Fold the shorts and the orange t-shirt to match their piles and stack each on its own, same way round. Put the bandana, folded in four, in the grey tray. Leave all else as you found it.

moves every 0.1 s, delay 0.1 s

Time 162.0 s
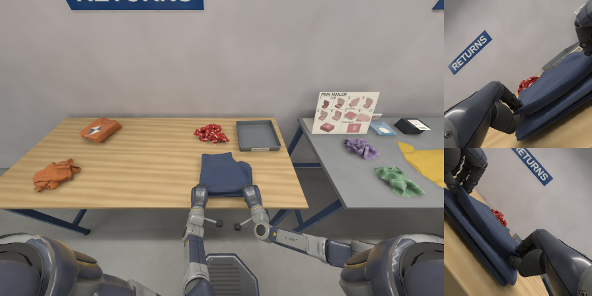C549 R534683339502574567471436571000t524541623i521557627m504548626r488547622l472549609e601619258 L482682338502574567494567426003t514467624i522448626m504449627r486452622l472451609e496617227 E500549

R500504494 L498504494
R500503496 L498503496499500499500
hold
hold
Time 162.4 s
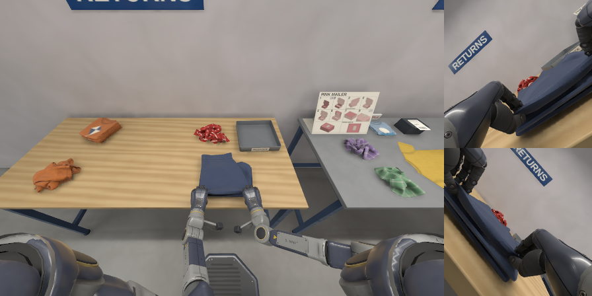C549 R535684337502574568471436571000t524541623i521557627m504548626r488547622l472549609e601619258 L482683337503574567495567426003t515467624i522448626m504449627r486452622l472451609e496617226 E500549

R500501497t497535480m502487492 L499502497t505460480r502506497
R500501496t495525488i499479491m501494495r500505500l499505500 L499502496t504469487i497518491m500509493r501501498l499495500
R500501496t493505497i500496497m501507498r499514501l499512501 L499501496t501488497i499501498m499495499r500491499l499489501
R500500496t491490501i500506498m501514499r500515500l499518501 L498500496t500502500i499489499m500485500r501485500l499482501
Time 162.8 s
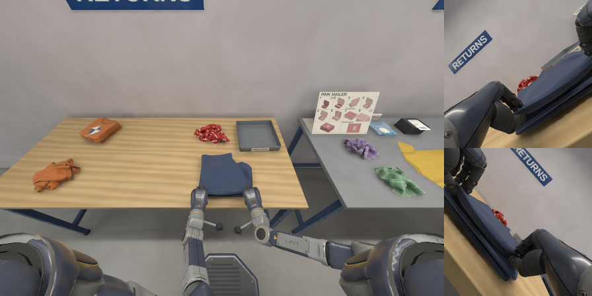C549 R535684337502574567471436571000t524541623i521558627m503550626r488550622l472551609e601619258 L482683336502574567495567426004t515467624i523447626m504448627r487450622l472449609e496617226 E500549

Rt490487501i500506498m500514499r501509500l501512500 L499500496t500505501i499486500m501487499r501490499l500488500
R500498499t492487501i500506498m500511500r500507499 L499499496t500507501i498490499m501491498r501490500l501494499
Rt497493501i500503500m500505501r500504500l501502499 L500498496i499495499m500498498r500495500l501497499
Rt500499501m500500501 L499498497t500501500i500501500m500501500r500498500
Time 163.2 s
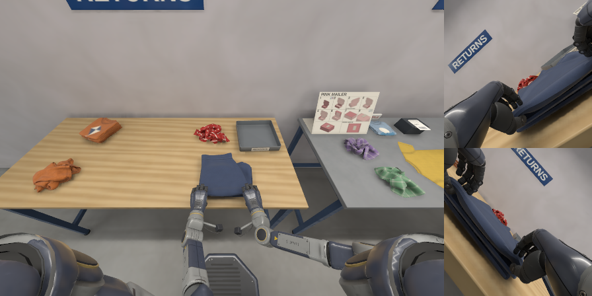C549 R535684336502574567471436571023t514528624i521565625m504566625r488564621l472566610e601619258 L481683335502575567495567426023t515471625i521433625m504434625r488435621l472434609e496617225 E500549

Rt502504500i500502500m500501500r500498500l500499500 L499499498
Rt502511498i500498499m500498499r500496500l500497500
Rt502513497i500495499m500497499l500496500
Rt501509498
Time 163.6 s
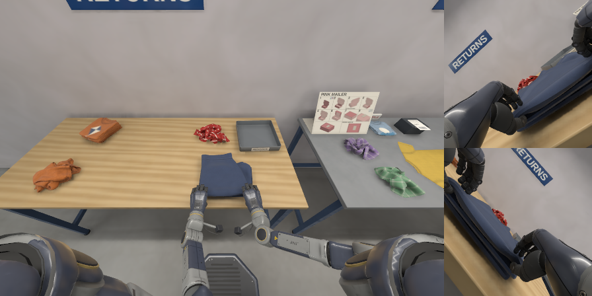C549 R535684336502574567471436571016t515534624i521565624m504566625r488562622l472565609e601618258 L481683334502575567495567426022t515472624i521435626m504435625r487435621l472432609e496616225 E500549

Rt500503499i500498500m500499500
Rt500499500r500499500l500499500
Ri500501500 L498500499
Rt500498501r500499500
Rt500498501 L498500500
Rt500497501i500501500
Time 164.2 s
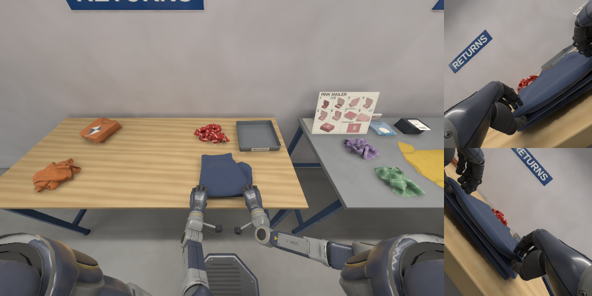C549 R535684336502574567471436571012t516537623i521563625m504564625r488560622l472562609e601618258 L481683334502575567495567426022t515472624i521435626m504435625r487435621l472432609e496616225 E500549

hold
hold
R499498499 L499498499
R499496499t500499500e499498498 L499496499e503495502
R500494499e499496498 L500495499e503493502
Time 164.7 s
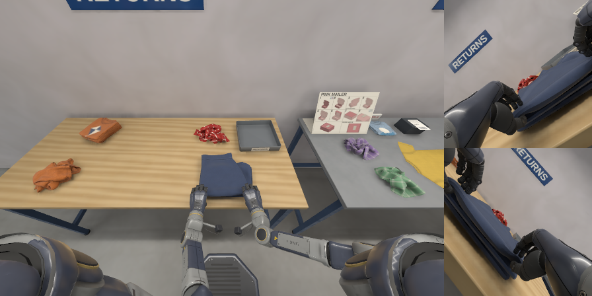C549 R535684336502574567471436571015t516534624i521564625m504564625r488560622l472562609e601618258 L481683335502574567495567426022t515472624i521435626m504435625r487435621l472432609e496617224 E500549

L500497499
hold
Ri500501501
L499499499
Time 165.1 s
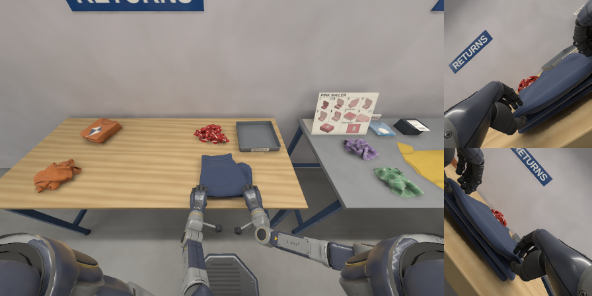C549 R535684336502574567471436571017t515533624i521565625m504564625r488560622l472562609e601619257 L481683335502574567495567426022t515472624i521435626m504435625r487435621l472432609e497616225 E500549

hold
B499500500
B490500500
B475501500
B462501500
Rt500496501i500499500m500501501r500505500l500505500 B457502500
